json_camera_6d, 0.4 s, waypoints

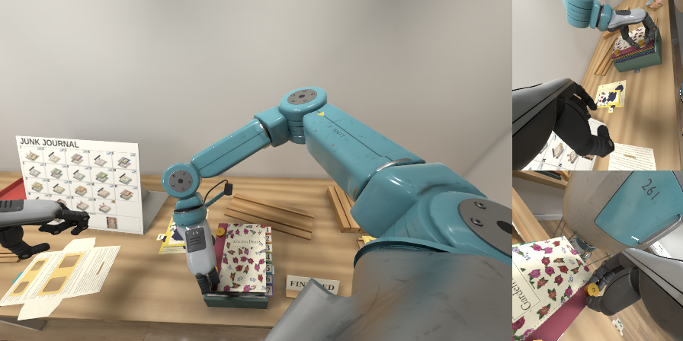R -102 229 414, 0 76 65, 24 63 -74, 17, tips 12 30 123, 24 63 125, 6 62 124. L -398 147 377, 0 76 64, -73 44 -53, 20, tips 17 -22 106, 17 -71 108, 6 -43 74. Base. Head -43 40. Camera 557, 0 -76 -64
{"right": {"position": [-0.102, 0.229, 0.414], "rotation": [0.970, -0.163, 0.183, 0.245, 0.632, -0.735], "gripper": 0.017, "thumb": [0.012, 0.030, 0.123], "index": [0.024, 0.063, 0.125], "middle": [0.006, 0.062, 0.124]}, "left": {"position": [-0.398, 0.147, 0.377], "rotation": [0.687, 0.468, -0.556, -0.726, 0.443, -0.525], "gripper": 0.020, "thumb": [0.017, -0.022, 0.106], "index": [0.017, -0.071, 0.108], "middle": [0.006, -0.043, 0.074]}, "base": [0.000, 0.000, 0.000], "head": [-0.750, 0.701]}

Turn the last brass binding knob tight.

{"right": {"position": [-0.100, 0.230, 0.413], "rotation": [0.833, 0.357, -0.423, -0.554, 0.547, -0.628], "gripper": 0.003, "thumb": [0.018, 0.041, 0.121], "index": [0.023, 0.058, 0.124], "middle": [0.006, 0.059, 0.123]}, "left": {"position": [-0.397, 0.146, 0.377], "rotation": [0.682, 0.469, -0.561, -0.731, 0.440, -0.521], "gripper": 0.021, "thumb": [0.017, -0.022, 0.107], "index": [0.017, -0.071, 0.108], "middle": [0.006, -0.044, 0.074]}, "base": [0.000, 0.000, 0.000], "head": [-0.749, 0.701]}
